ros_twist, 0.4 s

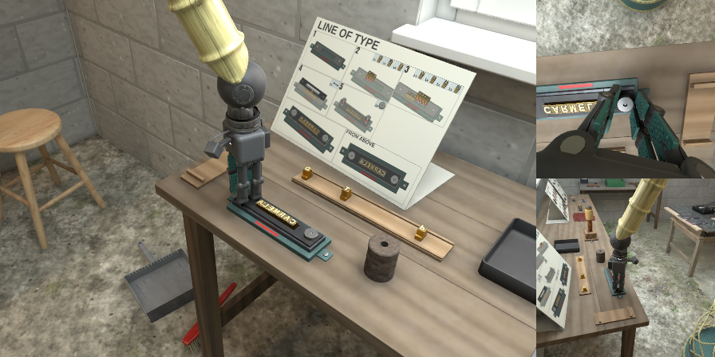R 711 -247 811, 0 0 -100, 42 91 0, 27. Base. Camera 150 -764 1416, 62 50 -61, 63 -77 0

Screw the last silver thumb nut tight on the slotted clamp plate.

twist: {linear: {x: 0.002, y: -0.001, z: 0.018}, angular: {x: 0.00, y: 0.00, z: 1.01}}
gripper: {position: 0.037}
cmd_vel: {linear: {x: 0.000, y: 0.000}, angular: {z: 0.000}}
